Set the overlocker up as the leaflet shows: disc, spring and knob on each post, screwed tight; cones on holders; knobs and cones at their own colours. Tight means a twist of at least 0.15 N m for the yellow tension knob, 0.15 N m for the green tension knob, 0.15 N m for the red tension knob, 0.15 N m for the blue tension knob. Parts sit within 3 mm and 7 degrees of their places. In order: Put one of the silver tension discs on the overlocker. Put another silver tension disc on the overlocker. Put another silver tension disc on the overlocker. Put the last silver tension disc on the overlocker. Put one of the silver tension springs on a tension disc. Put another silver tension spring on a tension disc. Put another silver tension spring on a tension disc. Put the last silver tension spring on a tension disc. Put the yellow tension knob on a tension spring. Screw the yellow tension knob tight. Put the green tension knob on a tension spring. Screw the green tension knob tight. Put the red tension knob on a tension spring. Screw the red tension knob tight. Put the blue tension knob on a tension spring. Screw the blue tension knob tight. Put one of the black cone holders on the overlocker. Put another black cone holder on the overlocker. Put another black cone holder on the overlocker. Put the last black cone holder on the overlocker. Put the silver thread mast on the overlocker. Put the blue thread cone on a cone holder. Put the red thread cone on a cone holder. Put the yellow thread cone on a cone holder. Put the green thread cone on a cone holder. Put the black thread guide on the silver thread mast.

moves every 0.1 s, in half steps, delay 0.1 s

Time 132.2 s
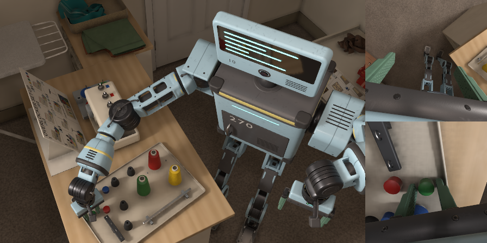C552 R411856409500600500422500437036e445777474 L584759366499600500410500544110e659694388

R500500500500500500492
hold
R500500500500500500492
hold
hold
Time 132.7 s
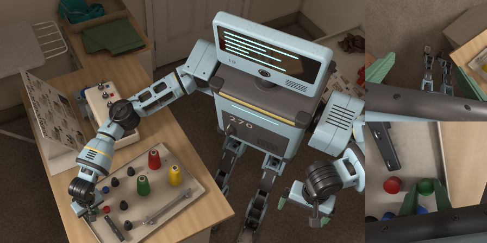C552 R411856409500600500422500437027e445777474 L584759366499600500410500544110e659694388

hold
R500472500500498500492
R502440500500496500500
R504410502498490500500
R511398509500480500500
R515390521500470500500
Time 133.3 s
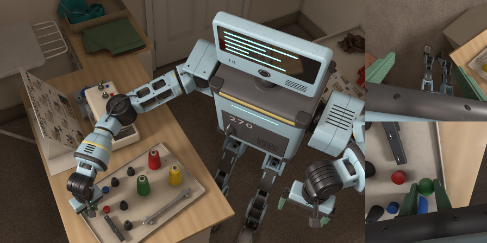C552 R411845409500600500425500434027e442773478 L584759366499600500410499544110e659694388

R523392539502462500500e474446560
R528404562502456500500
R530418582500454498500
R527432598500454498500
R521440607502454498500
